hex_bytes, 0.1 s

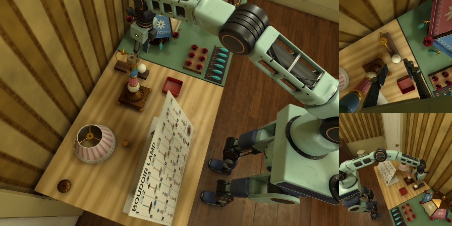R -41 766 643, -7 100 4, 51 0 86, 56. Base. Camera 929, 10 90 42, 99 -11 0

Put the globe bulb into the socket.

7F78038A5800804825979800800800
